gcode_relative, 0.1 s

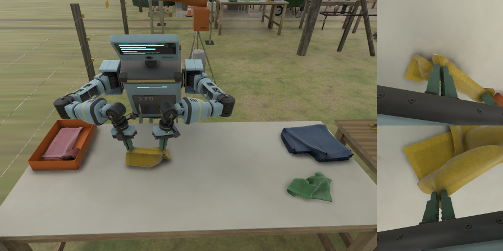R 502 -101 141, 8 18 -98, 30 93 20, 7. L 506 61 140, 8 -18 -98, 40 -90 20, 5. Base. Camera 1417 136 931, -81 5 -58, 5 100 1

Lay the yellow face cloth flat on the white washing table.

T1 G91 G1 X9.6 Y0.2 Z-11.3 A-0.1 B-0.7 C-0.2 S7.5
T2 G91 G1 X9.5 Y0.2 Z-11.2 A0.0 B-0.6 C-0.1 S2.9
